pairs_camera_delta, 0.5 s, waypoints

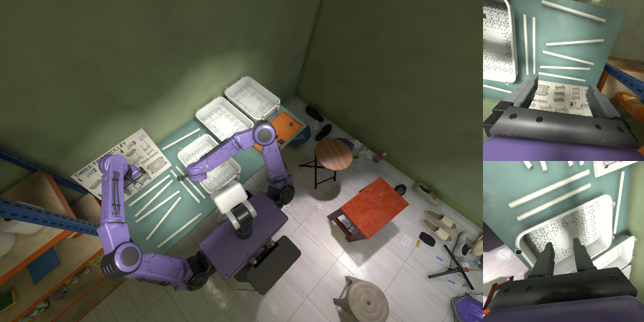R -225 63 1157, -14 9 99, -52 -86 0, 38. L -469 106 984, 2 44 90, -74 61 -28, 94. Base. Camera 1259, -2 -44 -90

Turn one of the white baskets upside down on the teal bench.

R: position x=-38 y=+9 z=+47 rotation rx=+3.1 ry=+8.4 rz=+37.6 | L: position x=+0 y=+0 z=+0
